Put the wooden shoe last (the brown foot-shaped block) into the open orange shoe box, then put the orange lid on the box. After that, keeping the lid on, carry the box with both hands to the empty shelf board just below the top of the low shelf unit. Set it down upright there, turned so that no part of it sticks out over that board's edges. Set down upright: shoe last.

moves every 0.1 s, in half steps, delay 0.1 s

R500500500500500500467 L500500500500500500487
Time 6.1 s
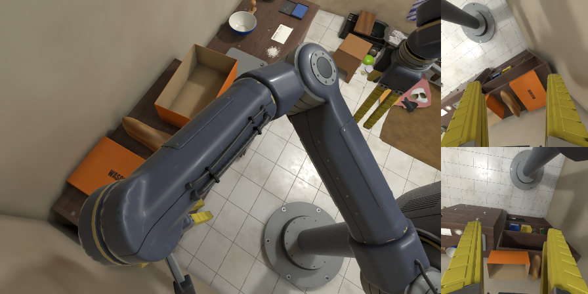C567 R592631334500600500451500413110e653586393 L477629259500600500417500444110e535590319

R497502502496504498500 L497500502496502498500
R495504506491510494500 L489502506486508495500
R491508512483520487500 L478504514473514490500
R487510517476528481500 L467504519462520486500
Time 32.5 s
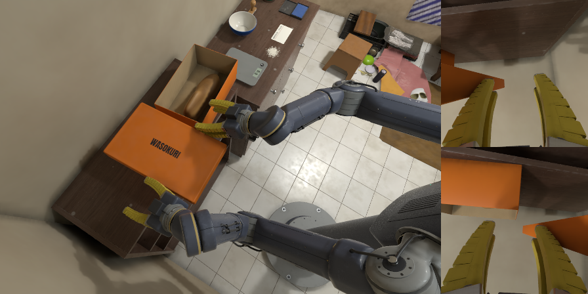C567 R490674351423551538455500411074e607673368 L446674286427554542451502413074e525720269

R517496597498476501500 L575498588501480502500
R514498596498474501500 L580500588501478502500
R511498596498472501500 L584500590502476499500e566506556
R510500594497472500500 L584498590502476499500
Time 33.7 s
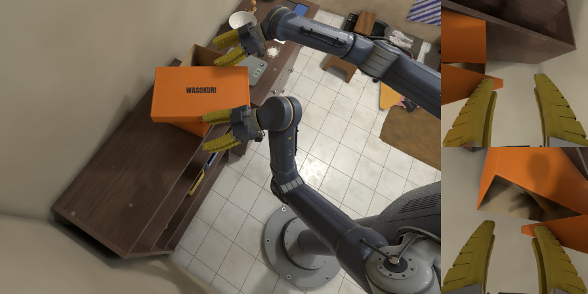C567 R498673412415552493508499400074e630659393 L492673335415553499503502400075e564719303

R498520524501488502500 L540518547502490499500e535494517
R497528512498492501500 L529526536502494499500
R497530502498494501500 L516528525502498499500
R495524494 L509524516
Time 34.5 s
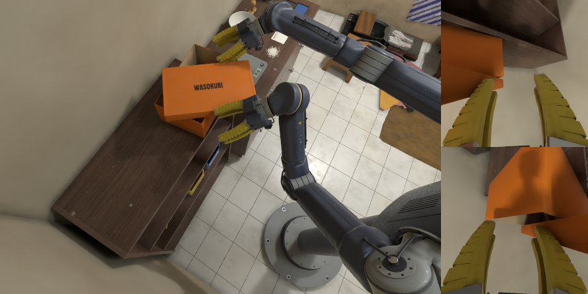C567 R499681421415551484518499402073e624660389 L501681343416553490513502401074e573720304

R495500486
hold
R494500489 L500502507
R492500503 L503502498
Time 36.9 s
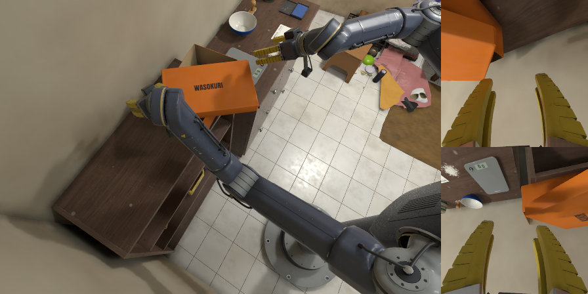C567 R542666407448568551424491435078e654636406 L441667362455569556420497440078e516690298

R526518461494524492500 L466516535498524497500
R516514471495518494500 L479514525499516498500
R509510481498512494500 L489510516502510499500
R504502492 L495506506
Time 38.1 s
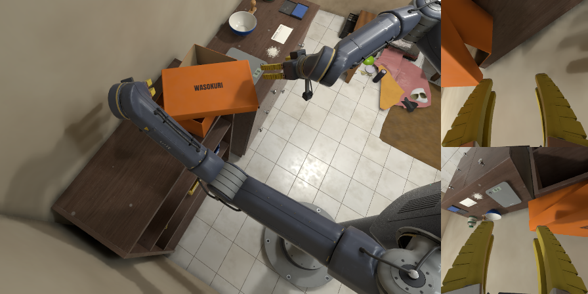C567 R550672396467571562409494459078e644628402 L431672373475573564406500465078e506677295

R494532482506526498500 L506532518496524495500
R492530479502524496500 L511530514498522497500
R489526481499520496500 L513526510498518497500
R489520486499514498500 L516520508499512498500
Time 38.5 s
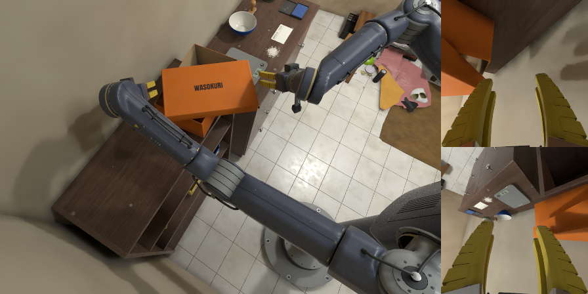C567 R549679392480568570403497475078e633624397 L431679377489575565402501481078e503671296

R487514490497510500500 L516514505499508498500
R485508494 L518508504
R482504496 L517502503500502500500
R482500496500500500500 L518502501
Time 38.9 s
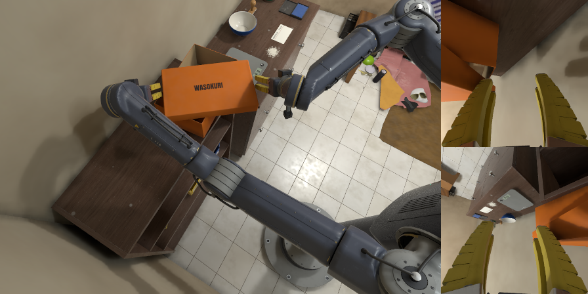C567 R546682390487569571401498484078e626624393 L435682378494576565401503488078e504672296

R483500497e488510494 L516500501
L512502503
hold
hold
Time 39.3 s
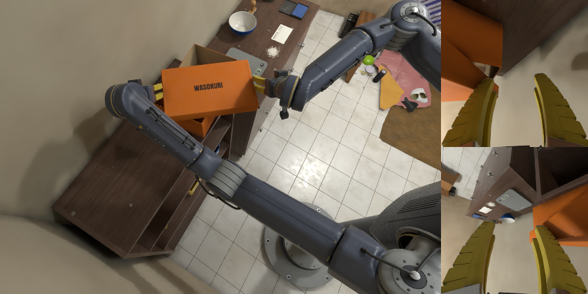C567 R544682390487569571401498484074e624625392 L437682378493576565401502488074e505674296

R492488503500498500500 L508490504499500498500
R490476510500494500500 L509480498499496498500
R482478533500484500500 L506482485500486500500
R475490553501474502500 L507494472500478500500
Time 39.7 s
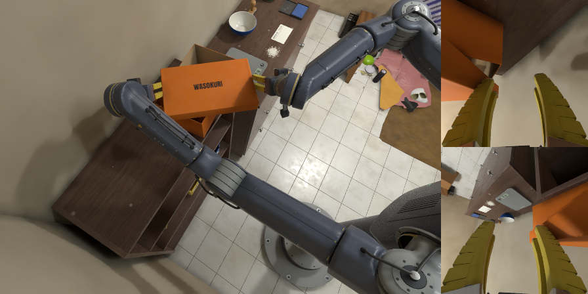C567 R544680391486569571402498482074e625624392 L437680377493576564401503486074e505673297

R467498569500468503500 L509502466500470500500
R462498573500466503500 L511502462500468500500
R458498574501464502500 L516502461502466499500
R452498573501462502500 L517502463500466497500
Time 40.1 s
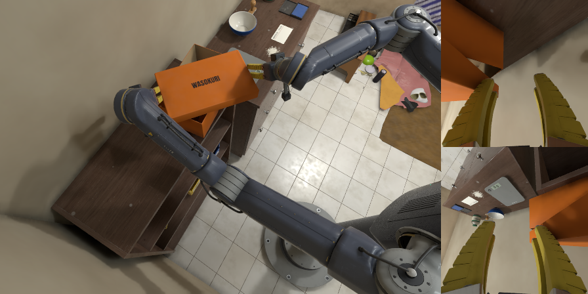C567 R538679405472570566407498462074e635634398 L437679369479576561406502465074e508683294

R448498568500462503500 L523502463499466498500
R446498565500464503500 L525500467500466500500
R444498562501464504500 L529500469500466500500
R438498558501462504500 L530500470502466499500
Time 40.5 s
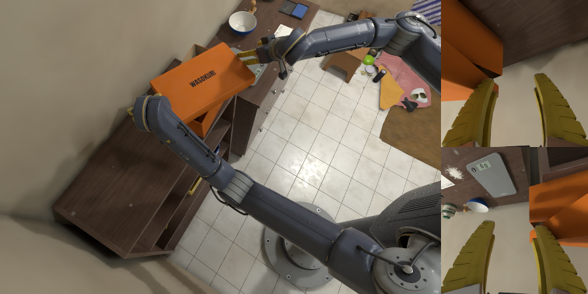C567 R529679421456570556420499440075e640641401 L440679360464576554418502442074e514693294

R436498555500462503500 L535500474500466497500
R434498552500464503500 L538502477499466498500
R436496545501466504500 L537500483500468500500
R440498537501468504500 L535500487500472500500
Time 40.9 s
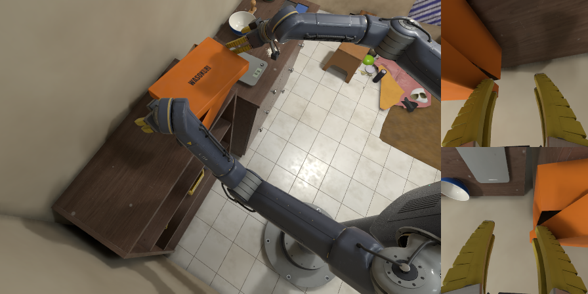C567 R516679434443570543439499421075e635643399 L446679352451576543436503423075e523699297

R447498526500474503500 L530500490499476498500
R454498519500480503500 L526500495499480498500
R467500512501486502500 L522502499500486500500
R475502503501490502500 L514504502500492500500
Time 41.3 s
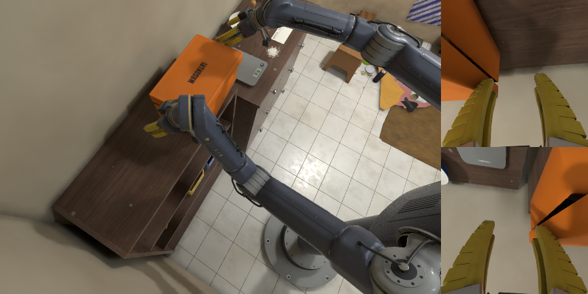C567 R506679442436570531455498411075e624644392 L452679349444576533451502413075e530702302

R483502497 L509502506
R491500494
L505500506502500499500
hold
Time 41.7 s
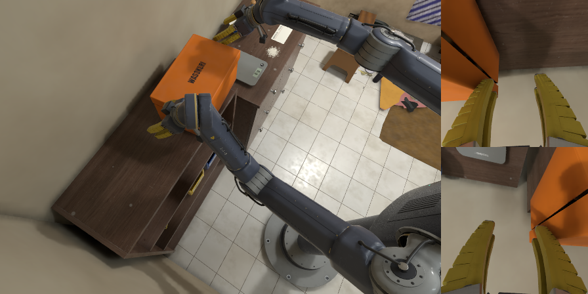C567 R504679444434570529458498409075e620644389 L453679348443576531455502411075e532702302

hold
R491502492500498503500 L504504505500500500500
R490506493501496504500 L505508504501498502500
R488510491 L505510504
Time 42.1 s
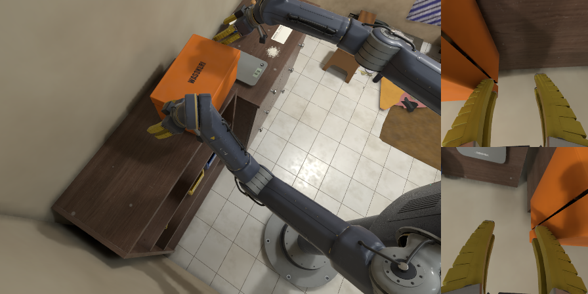C567 R504679443434569529458498409075e620644389 L453680348442576531455502411075e532703302

R491510492 L504510505
R494510492 L503510508
R494510492 L503512508
R494516492 L505516506
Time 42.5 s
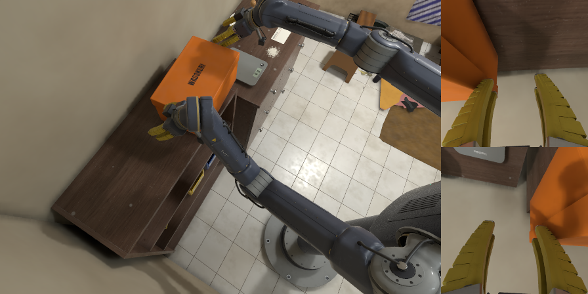C567 R503682443433569528459498409075e620646388 L453682347441575530456502410076e532705300

R494520492 L505522506
R495524494 L504526509
R494526492 L503526508
R493522490 L503522508
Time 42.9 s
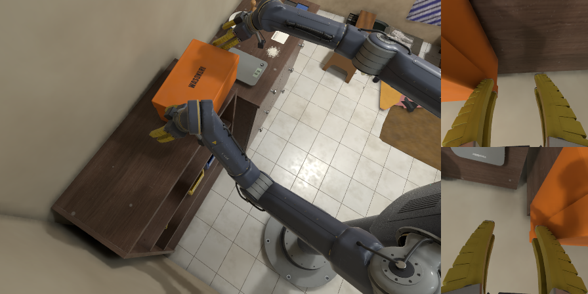C567 R503686444433569528459498409075e620648388 L453686348441575530456502410076e533708298

R494514492 L503516508
R494510492 L505512506
R494510492 L505512506
R494510492
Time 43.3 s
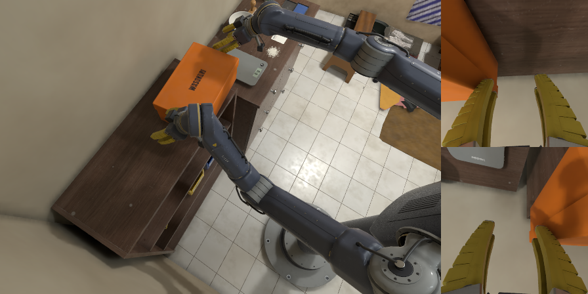C567 R503689443433568528459498409075e619650388 L453689347441575530456502410076e533710296

hold
hold
R498508501 L499508498
R503510510 L496510491498502501500
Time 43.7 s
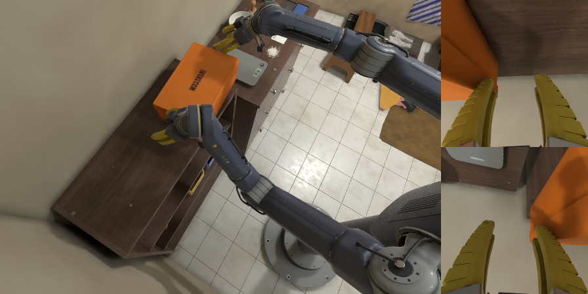C567 R503690443432568528459497409075e620651388 L453690347442575531456503410076e534710295

R507522512502498503500 L493522488502504503500e491524462
R507532510502496509500 L496534488508506507500
R506548505501494512500e524536509 L500550493514510509500
R506558501501494514500 L502560499518514511500
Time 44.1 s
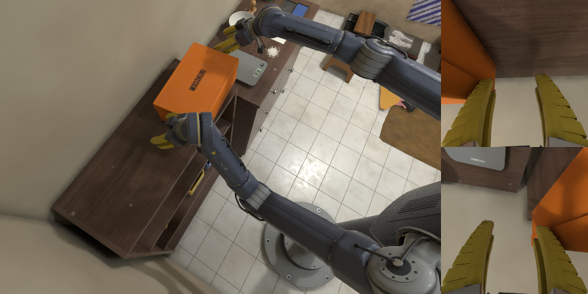C567 R504694445430566527461496408078e621654388 L452694345441573534454504411078e533715288

R505556496500494513500 L503558498517512513500
R503548498501494512500 L506548501516510511500
R501532494502496509500 L505534506513508508500
R496522488499498506500 L506522511508506504500
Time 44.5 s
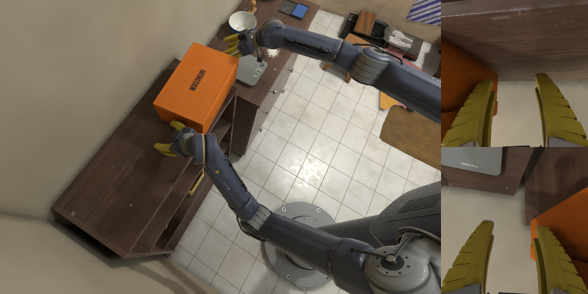C567 R505705445423560524466493406078e625663388 L453706345438563547446510416078e534726270

R494510485500498503500 L509512516504504502500
R494506485 L509506518
R493500488 L507502517
R492500486 L508500514
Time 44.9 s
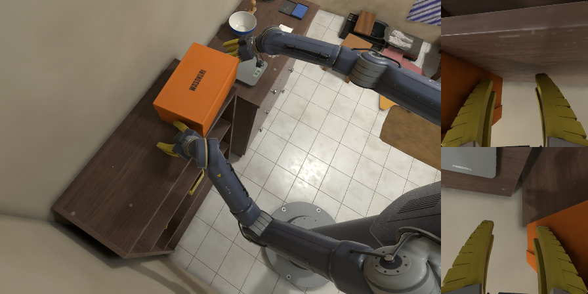C567 R504709442422558523467492406078e626666388 L455709348439560551444512418078e535728267

L508502514
hold
hold
L504502509
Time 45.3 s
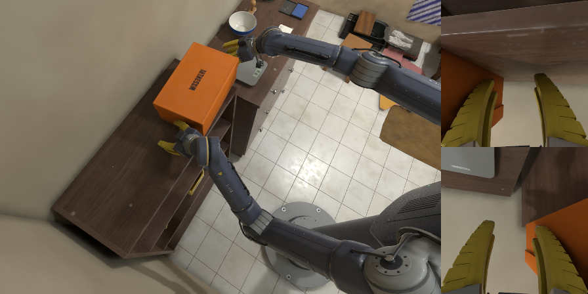C567 R504708442422558523467492406075e626667389 L455709349438560551444512418075e536728268

R493500490 L504500509
R493488490 L504488509
R494474489 L505474506
R498460474 L507462490
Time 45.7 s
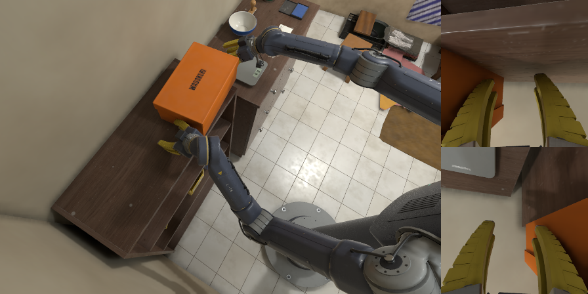C567 R504707442422558523467493406075e627666389 L455708349438560551444512418075e536727269

R506460451498500501500 L512462469
R514474425498502501500 L515474446503504500500
R520488406498502501500 L519488429e505520454
R521496395498502501500 L521496420502504499500
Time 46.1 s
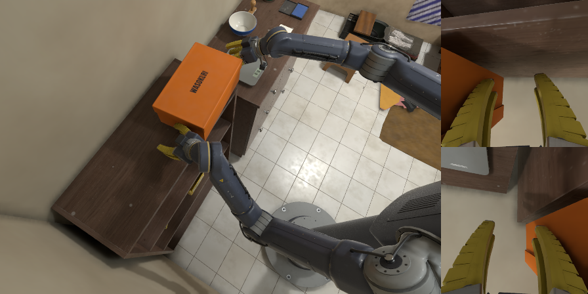C567 R507701432422557525465493407075e635665394 L457702340439560552443511419075e536728268

R523498393497502500500 L522498419502506499500
R524498395497502500500e529522506 L522498419502506499500
R525496392498502501500e523524501 L522496419500504500500
R526496394498502501500 L525496419500504500500
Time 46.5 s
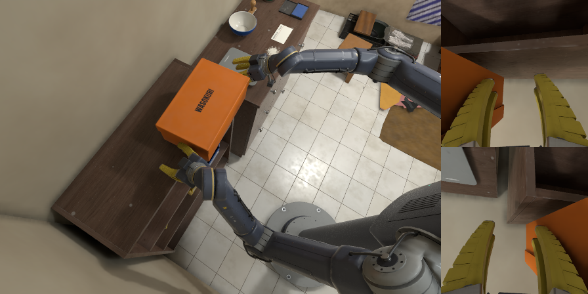C567 R514701411423557527462493408075e645670397 L461702321440560553440511421075e538733255

R527498395497502500500 L528498420502504499500
R529496399497502500500 L531498420502504499500
R532498399 L533498421502504499500
R536498401497500500500e506524491 L538496424502504499500
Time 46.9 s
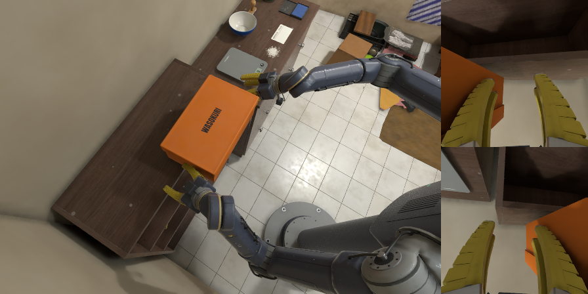C567 R521701392423557529460493409074e649677397 L467702303442560555438511422074e540736241

R535498407e503522490 L541496427
R533498421498500501500e501520492 L540498440
R530498436 L535498454502502499500
R520498453497500500500 L527498470
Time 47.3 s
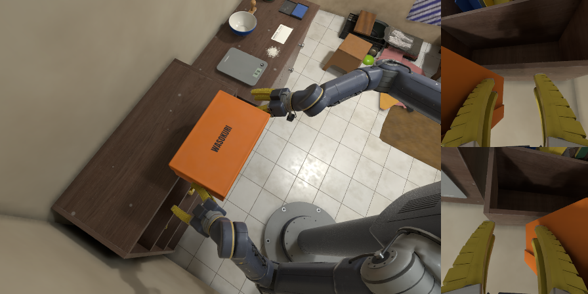C567 R530701376423557530459493409074e652682395 L474702287442560555438511423074e545738226

R511498464 L521498482
R503498478 L514498495
hold
L505498506
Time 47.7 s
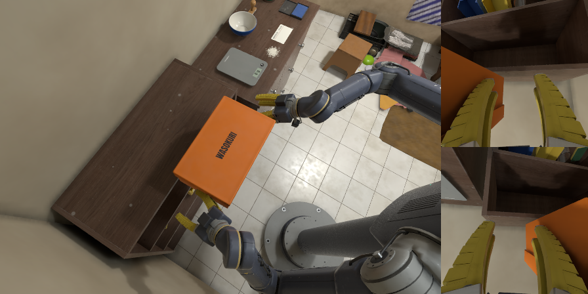C567 R533701371424557530459493409074e652685394 L477702283442560555438511423074e547739220

hold
hold
R496510491 L505510506
R496528491 L505528506e538516514
R496548491 L505548506e560524518
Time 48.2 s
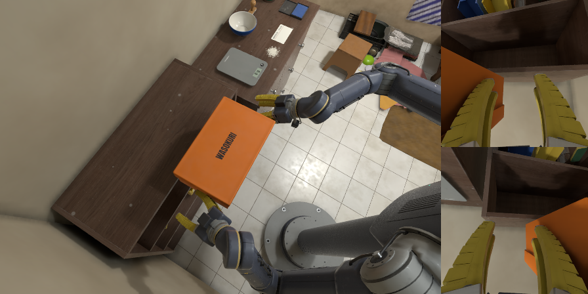C567 R533703371424558530459493409074e652685394 L477704283442560555437511423074e548739220

R497564490 L505564506e574524515
R498582487 L505580504e586524509
R498594487 L505594504502502499500e590520503
R496602488498500501500 L505600504e586516501
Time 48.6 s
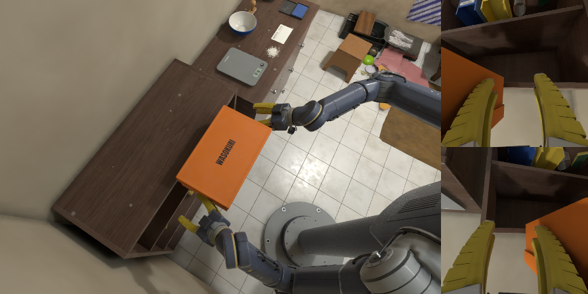C567 R533719371424558530459493409074e655693391 L477719283443560555437511423074e563744222

R495604486 L502602503e578512502
R495602486 L501602504e569508499
R496602488 L502602506502502499500e557504500
R494602489498500501500e501544464 L499602508e544502499
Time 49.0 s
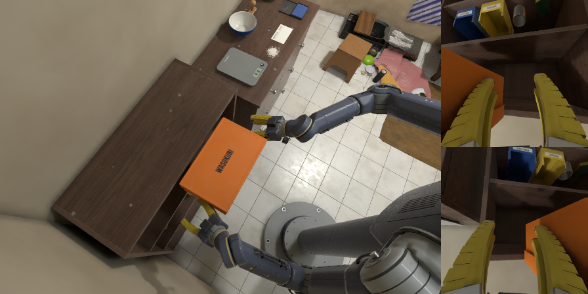C567 R533741370424558530458492409074e658703384 L476741282443560556437511423074e579746222

R493602488498502501500e496542461 L494602512502504499500e530502500
R488596491498504501500e489542456 L483596517502506499500e507500500
R484590495498506501500e482540451 L472590526502508499500e482500503
R473574497498510501500e469534451 L453574537502510499500e452498508
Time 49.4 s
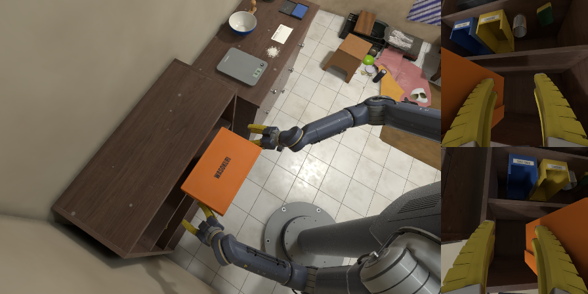C567 R531762370425558532456492411075e658712376 L473763284445560558434511425074e585747221

R465556503500512500500e458524454 L437554546502514499500e424494514
R456534508498512501500e449514458 L426534555502514499500
R450518512498512501500e443504463 L421518561502514499500
R443506517498512501500e435494469 L420506564502514499500
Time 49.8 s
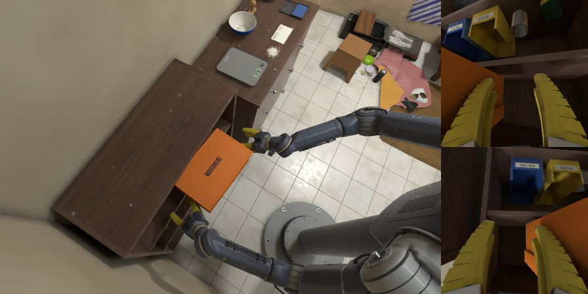C567 R524774373428558539448492415075e650717367 L458774293450560562428511432074e570745224

R437500519498510501500e430486470 L421500561502512499500
R435496520498508501500e430480472 L424498559502510499500
R438496521498508501500e430476472 L430496554502508499500
R441494518e434474474 L440496550502506499500
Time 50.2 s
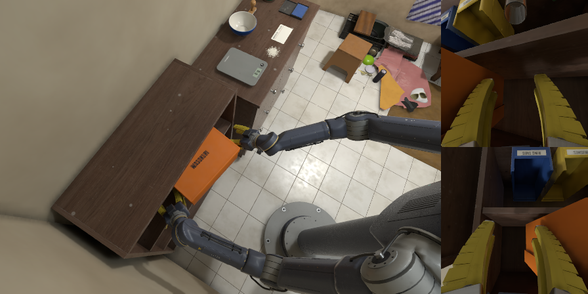C567 R513775379432558544442493419075e637715361 L440775304455560566423511438074e549740231

R446494518498504501500e437472475 L446496545
R452498516 L454500539500504497500
R456502511 L462504533
R470512503 L479514523
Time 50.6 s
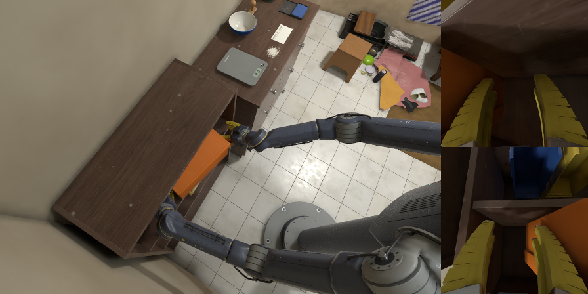C567 R503776385433558546439492421075e624709356 L428776312457560567421511440075e535733239

R483520497 L494524515
R490520493 L502524509
R491512492 L503516508
R493504490 L505506506
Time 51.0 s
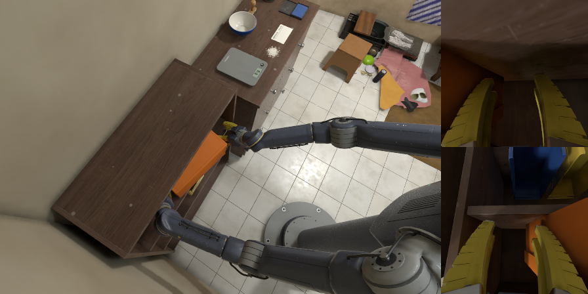C567 R501780386433558546439492421075e618707350 L426781313457560567421511440075e530730243

R493502490500500500500
hold
hold
R507500502 L496500495
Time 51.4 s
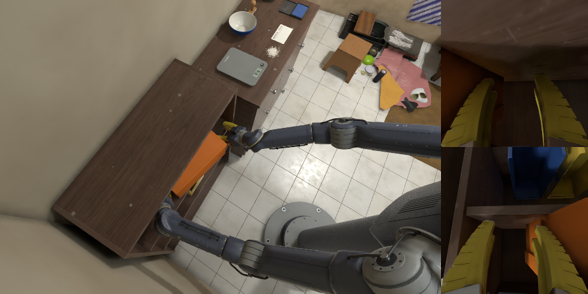C567 R501780386433558546439492421075e617707349 L426781313457560567421511440075e530730243

R519500509 L490500480
R539500496 L508498457
R557500473e577536537 L535498439
R566498451e584542530 L559498432
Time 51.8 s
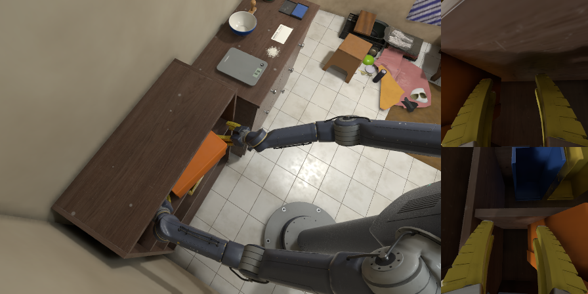C567 R507780385433558546439492421078e623710353 L427781307458561567421512440078e530731239

R566498441e581544515 L569498429
R566498434e577546503 L575498427501500502500e581532428
R562498432e568542492 L578498434e580528433
R533500431e535534477 L578500467e575522457
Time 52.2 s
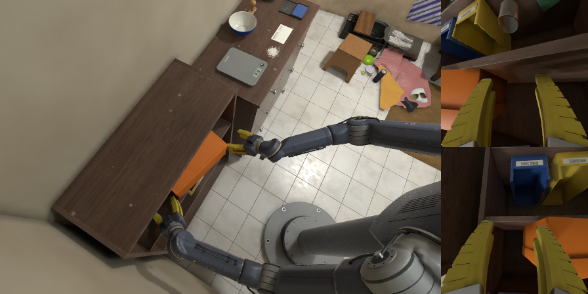C567 R521780372433558546439492421078e640719358 L442780292457560567421511440078e545738224

R500502433e499522466 L572502504e565520487
R473504453e471506464 L549506533e544514515
R459504478e458494474 L523506545e517508530
R464504499 L502504536e497502527
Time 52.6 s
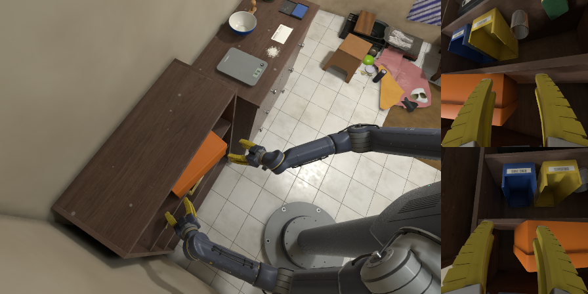C567 R520780361433558546439492421078e642724352 L454780294457560568421511440078e559742220

R479502508 L492504523e489498518
R490502507 L493502510e490498510
hold
hold
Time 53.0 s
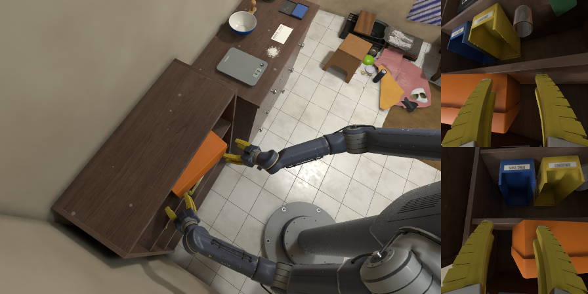C567 R515781362433558546439492421078e637722350 L453781298457560568421512440078e558743224

hold
R495500506 L495498504
R490498513501498502500 L490496507
R485496516501496502500 L492496509500496500500
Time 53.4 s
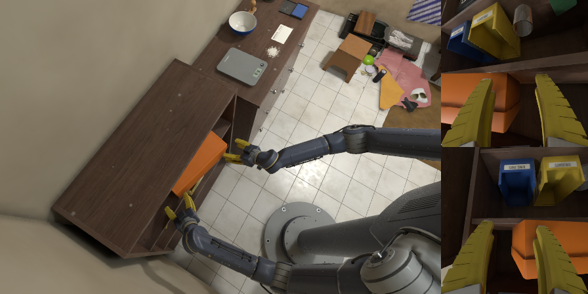C567 R515780362432558546439492421078e636722350 L453781298457560568421512440078e558743225

R483496520500494500500 L498498507500492500500
R476496528500490500500 L500500507500490500500
R471498534500488500500 L499500508500488500500
R467498537500486500500 L498500511500486500500
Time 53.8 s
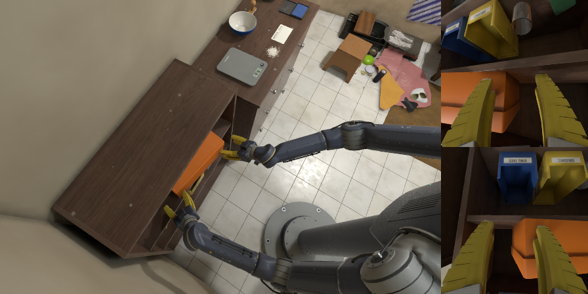C567 R510780367430557542444492417078e633719352 L452780300454560565424512436078e559743228

R467500537500486500500e465460521 L500500513500486500500
R467500537499488498500 L500500513500486500500
R467500537499488498500 L500500513500488500500
R471498531498488501500 L500500513500488500500
